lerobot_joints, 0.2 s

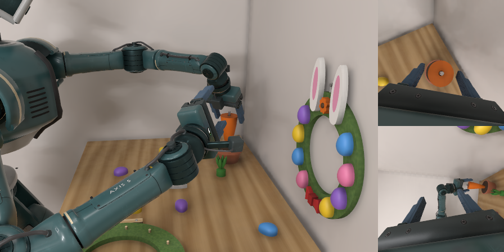R joints 33 52 -26 103 -34 32 -3, 533 -168 1089, 47 85 22, 35 5 -94, 78. L joints 92 15 -91 61 62 -92 -87, 649 171 954, 34 38 -86, 75 -66 0, 78. Torso joints 344. Base. Camera 384 -919 1317, 11 94 -33, 99 -12 0
{"right_j1.pos": 32.6, "right_j2.pos": 51.7, "right_j3.pos": -26.3, "right_j4.pos": 103.5, "right_j5.pos": -33.9, "right_j6.pos": 32.1, "right_j7.pos": -2.9, "right_grip.pos": 71, "left_j1.pos": 92.2, "left_j2.pos": 15.4, "left_j3.pos": -91.2, "left_j4.pos": 60.6, "left_j5.pos": 61.9, "left_j6.pos": -92.2, "left_j7.pos": -87.0, "left_grip.pos": 71, "t1.pos": 343.9, "forward.pos": 0.0, "left.pos": 0.0, "turn_left.pos": 0.0}

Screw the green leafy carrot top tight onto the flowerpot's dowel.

{"right_j1.pos": 32.5, "right_j2.pos": 51.7, "right_j3.pos": -26.3, "right_j4.pos": 103.5, "right_j5.pos": -33.8, "right_j6.pos": 32.1, "right_j7.pos": -2.9, "right_grip.pos": 71, "left_j1.pos": 92.9, "left_j2.pos": 15.4, "left_j3.pos": -90.8, "left_j4.pos": 62.3, "left_j5.pos": 62.3, "left_j6.pos": -93.7, "left_j7.pos": -86.0, "left_grip.pos": 71, "t1.pos": 344.0, "forward.pos": 0.0, "left.pos": -0.1, "turn_left.pos": 0.0}
